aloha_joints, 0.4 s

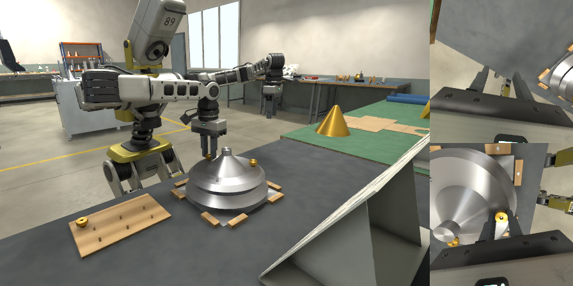R joints 101 18 -98 100 -81 84 -13, 399 -14 926, 0 0 -100, -100 -8 0, 25. L joints 106 67 -91 102 -81 102 -132, 420 340 1002, 0 0 -100, 21 -98 0, 52. Torso joints 356. Base. Camera 911 -529 1224, -65 69 -34, 73 68 -1
[1.846, 1.167, -1.583, 1.774, -1.414, 1.783, -2.304, 0.47, 1.762, 0.311, -1.707, 1.748, -1.406, 1.464, -0.230, 0.23, 0.356, 0.000, 0.000, 0.000]

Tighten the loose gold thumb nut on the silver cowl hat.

[1.848, 1.165, -1.582, 1.771, -1.413, 1.785, -2.305, 0.47, 1.814, 0.297, -1.767, 1.742, -1.362, 1.414, 0.723, 0.00, 0.355, 0.000, 0.000, 0.000]
